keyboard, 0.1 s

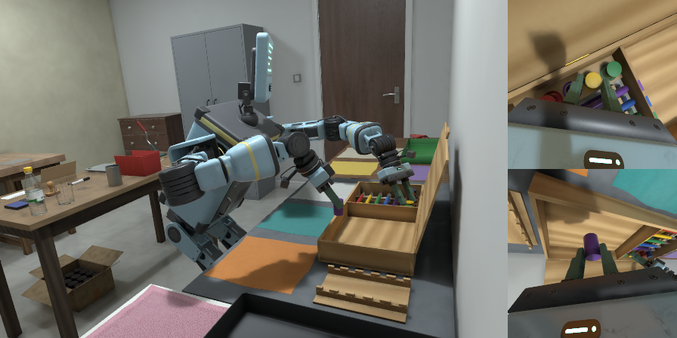R 201 355 924, 54 84 3, -6 0 100, 27. L 478 441 1106, 23 84 -49, -91 1 -41, 33. Base. Camera 495, -2 25 97, 100 9 0

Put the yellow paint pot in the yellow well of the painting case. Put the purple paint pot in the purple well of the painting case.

R> x5 L> a2 r13 w4
